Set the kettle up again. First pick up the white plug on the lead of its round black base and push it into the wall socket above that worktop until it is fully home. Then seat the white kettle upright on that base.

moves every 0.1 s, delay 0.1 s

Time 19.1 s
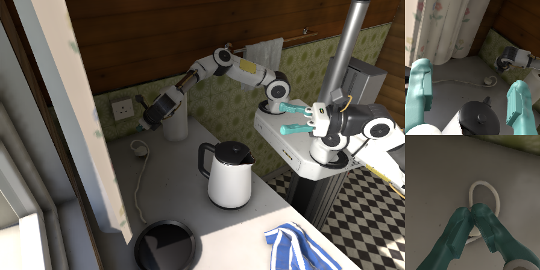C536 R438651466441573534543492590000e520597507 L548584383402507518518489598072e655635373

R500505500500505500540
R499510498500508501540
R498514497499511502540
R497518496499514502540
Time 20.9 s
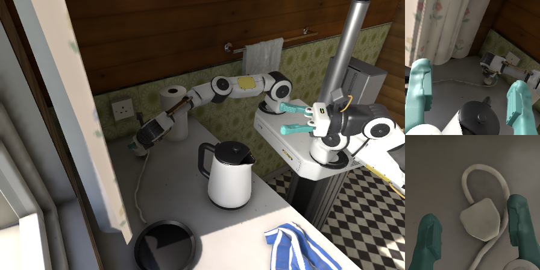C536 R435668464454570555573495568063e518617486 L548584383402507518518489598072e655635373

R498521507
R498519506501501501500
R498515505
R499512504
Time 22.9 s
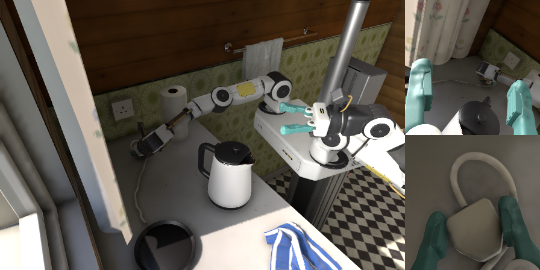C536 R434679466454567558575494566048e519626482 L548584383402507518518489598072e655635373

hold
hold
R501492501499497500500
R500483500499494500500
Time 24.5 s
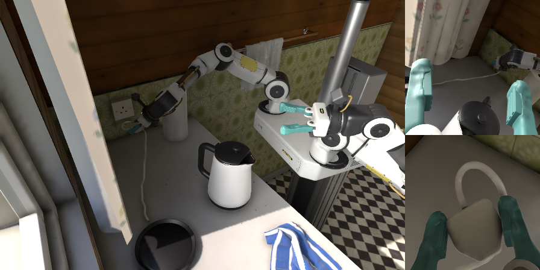C536 R433649466429568516515493599048e521593513 L548584383402507518518489598072e655635373

R500494502501479499500
R500495503501480498500
R500495503501480498500
R500495503501480498500
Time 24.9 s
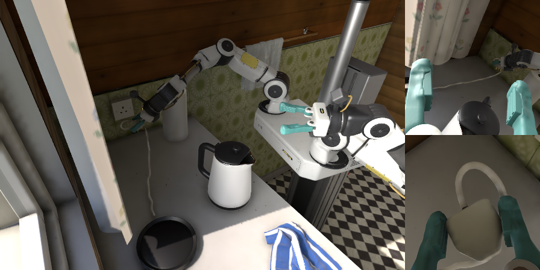C536 R433647466428570498488491599048e524591521 L548584383402507518518489598072e655635373

R500494503501480499500
R500494503501479499500
R500495503501479498500
R501495503501480498500
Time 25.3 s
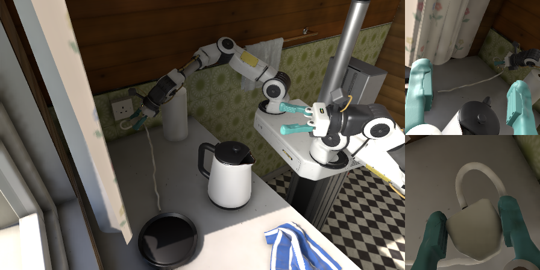C536 R433645467433571479461489591048e525592528 L548584383402507518518489598072e655635373

R501494503501480499500
R501494503501480499500
R501495503502480499500
R501495503502480499500
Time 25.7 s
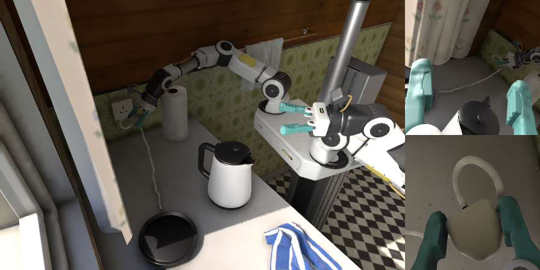C536 R433643468442573464437489577048e525598535 L548584383402507518518489598072e655635373

R501495503503480499500
R501496503504480499500
R501497504506480499500
R501498504508481499500
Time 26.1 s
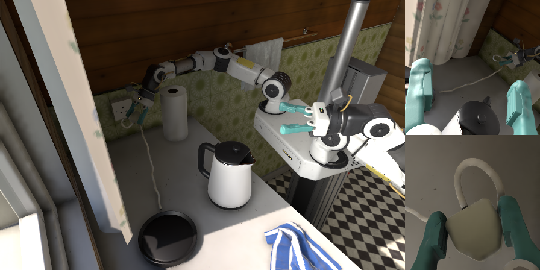C536 R433642468455576453418487556048e523605536 L548584383402507518518489598072e655635373

R500499504510482500500
R500499505512484501500
R499500505513485501500
R499501506515486502500
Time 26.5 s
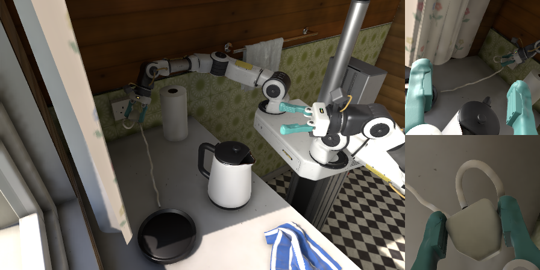C536 R433642470467583454408481533048e520608531 L548584383402507518517489598072e655635373

R498502506516487503500
R498503506517489503500
R497503506518490504500
R497504505518491504500
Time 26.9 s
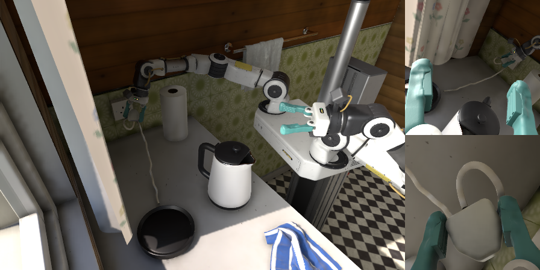C536 R432643472471590468404473511048e518607523 L548584383402507518517489598072e655635373

R497504506518492505500
R497504506518493505500
R497504506519492506500
R496504506519492506500
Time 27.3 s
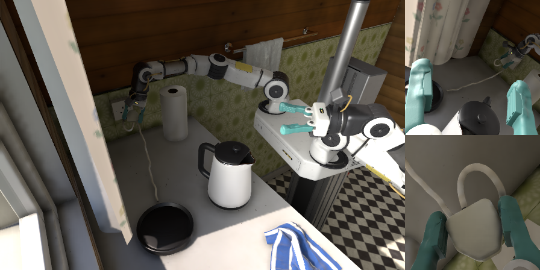C536 R430645474467594487406466493048e517606517 L548584383402507518517489598072e655635373

R496503506518493505500
R496503506518493505500
R497504505518493505500
R497504505518492506500
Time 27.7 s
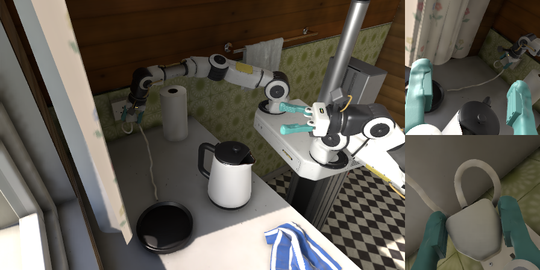C536 R428647476460592507411463474048e517605512 L548584383402507518518489598072e655635373

R496504506518493505500
R496503506517493505500
R494503509516494505500
R492502513513494504500
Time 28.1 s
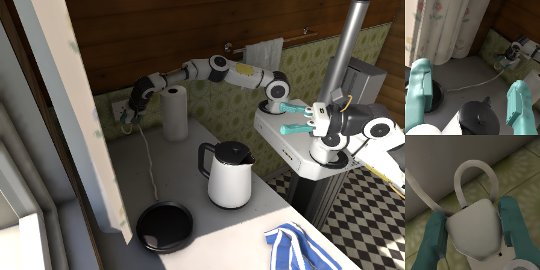C536 R426649478453585524417465457048e517604508 L548584383402507518517489598072e655635373

R491501516508497502500
R492499515503499501500
R495499510
hold
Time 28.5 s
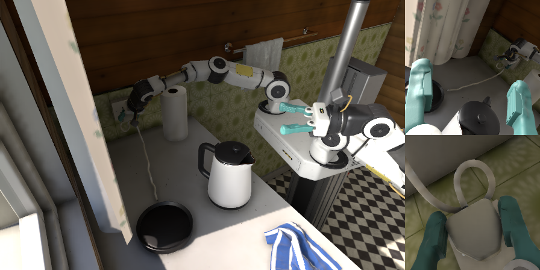C536 R422650483449581530419468451048e517605508 L548584383402507518518489598072e655635373

R501499502
hold
hold
hold
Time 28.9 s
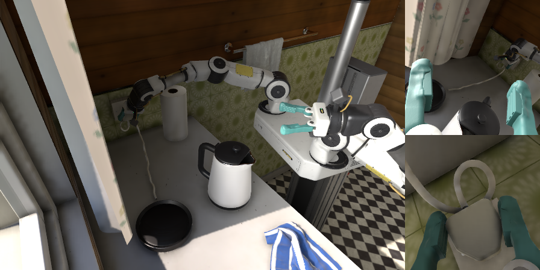C536 R422650483449581530419467451048e516606508 L548584383402507518518489598072e655635373

R499499505500499499500
R497499509
R496499511
R497499510501500500500
R498499507
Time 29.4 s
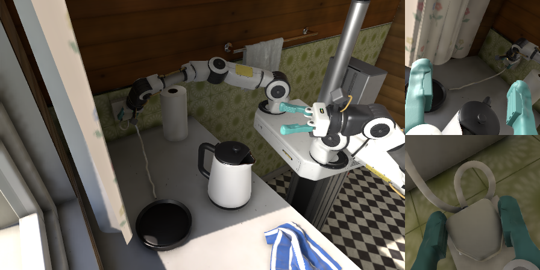C536 R421650486450581530419468450048e516606508 L548584383402507518518489598072e655635373

R499498506
R500497504
R500496503
R499497501
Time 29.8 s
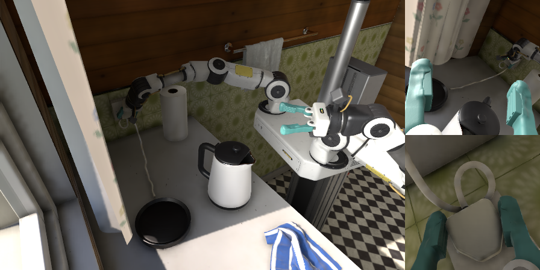C536 R420650488450581530419469450048e516607508 L548584383402507518518489598072e655635373

R498499500
R499501501
R500502502
R502502503
